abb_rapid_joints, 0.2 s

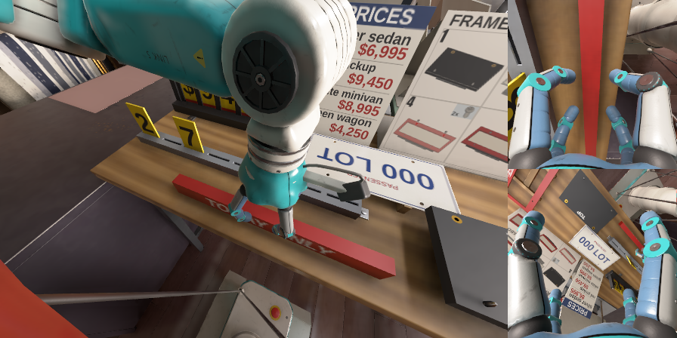R joints 133 86 -98 115 -51 98 144, 329 -300 496, 0 0 -100, 0 100 0, 126, tips 0 -73 123, 72 0 123, 0 72 123, -72 0 123. L joints 55 26 -80 116 -123 91 -35, 273 63 69, 0 1 -100, -70 -71 0, 55, tips 0 35 123, 34 0 123, 0 -34 123, -35 0 123. Torso joints 552. Base. Head 24 50. Camera 146 31 322, 59 26 -77, 41 -91 0
T_ROB_R: MoveAbsJ [132.7,86.1,-98.2,115.3,-50.8,97.8,143.5], vmax, fine, tool0;
T_ROB_R: g_MoveTo 126.1;
T_ROB_R: Set_thumb [0.0,-72.6,123.2];
T_ROB_R: Set_index [72.4,0.0,123.3];
T_ROB_R: Set_middle [0.0,72.4,123.3];
T_ROB_R: Set_ring [-72.4,0.0,123.3];
T_ROB_L: MoveAbsJ [55.3,25.9,-80.4,116.4,-123.2,90.9,-34.9], vmax, fine, tool0;
T_ROB_L: g_MoveTo 55.3;
T_ROB_L: Set_thumb [0.0,34.6,123.4];
T_ROB_L: Set_index [34.3,0.0,123.3];
T_ROB_L: Set_middle [0.0,-34.1,123.3];
T_ROB_L: Set_ring [-34.5,0.0,123.2];
Set_torso [552.3];
Set_base [0.0,0.0,0.0];
Set_head [24.0,50.0];

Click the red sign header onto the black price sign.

T_ROB_L: MoveAbsJ [55.1,26.0,-80.5,116.2,-123.6,90.5,-35.1], vmax, fine, tool0;
T_ROB_L: g_MoveTo 55.4;
T_ROB_L: Set_thumb [0.0,34.7,123.3];
T_ROB_L: Set_index [34.4,0.0,123.3];
T_ROB_L: Set_middle [0.0,-34.2,123.2];
T_ROB_L: Set_ring [-34.6,0.0,123.2];
Set_base [0.1,0.0,0.0];
